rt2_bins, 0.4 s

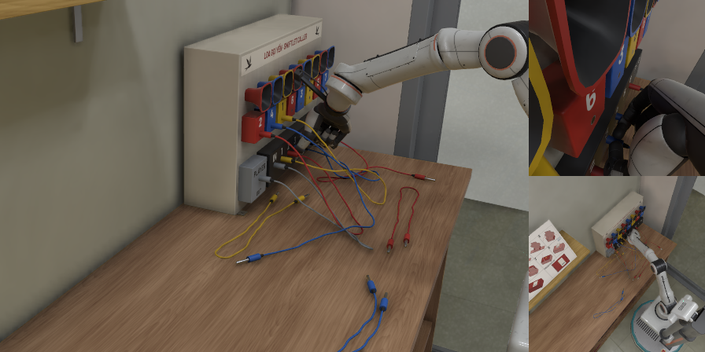R 793 -336 79, 46 10 -88, 10 -99 -6, 0, tips 24 52 155, 26 79 158, 9 64 88, -14 61 79, -31 59 72. Base. Camera 173 1243 684, 39 -84 -37, -90 -43 4

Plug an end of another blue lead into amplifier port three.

0 129 128 128 128 128 128 255 125 127 129 128 127 127 128 128 128 128 128 128 128 128 128 128 128 128
